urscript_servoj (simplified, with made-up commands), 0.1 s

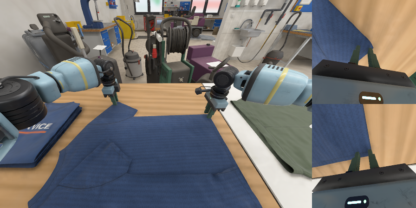R joints 128 42 -104 84 96 -81 -51, 588 -273 32, 0 0 -100, 100 3 0, 24. L joints 125 19 -105 44 -77 83 -65, 689 241 31, 0 0 -100, 100 4 0, 24. Torso joints 347. Base. Head 0 42. Camera 218 0 435, 74 0 -67, 0 -100 0
right: servoj([2.2406, 0.7307, -1.8198, 1.4737, 1.6817, -1.4138, -0.8815])
right: rq_move(198)
left: servoj([2.1796, 0.3372, -1.8406, 0.7653, -1.3446, 1.4461, -1.1283])
left: rq_move(200)
set_torso([0.347])
set_base([0.000, 0.000, 0.0000])
set_head([-0.0012, 0.7335])

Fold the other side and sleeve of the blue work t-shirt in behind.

right: servoj([2.2376, 0.7304, -1.8506, 1.4745, 1.6845, -1.3700, -0.8751])
left: servoj([2.1600, 0.3261, -1.8462, 0.7450, -1.3523, 1.4340, -1.1361])
set_torso([0.348])
